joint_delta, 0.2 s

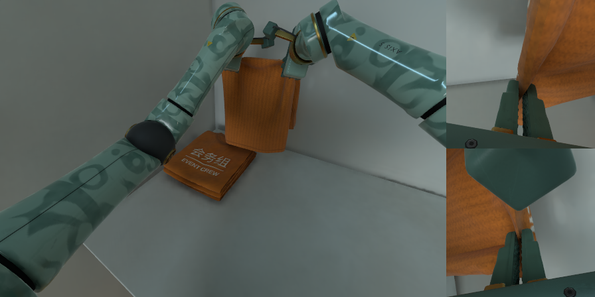R joints 115 -1 -77 49 -147 61 127, 778 50 416, 88 28 -37, 41 -6 91, 5. L joints 94 6 -29 62 29 -93 -41, 800 208 415, 90 21 -39, -41 7 -91, 7. Torso joints 237. Base. Head 20 36. Camera 194 31 506, 76 28 -58, 34 -94 0

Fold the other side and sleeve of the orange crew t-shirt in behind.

R500501500502498499502499 L500500499500499501500501 B512529495 E500500
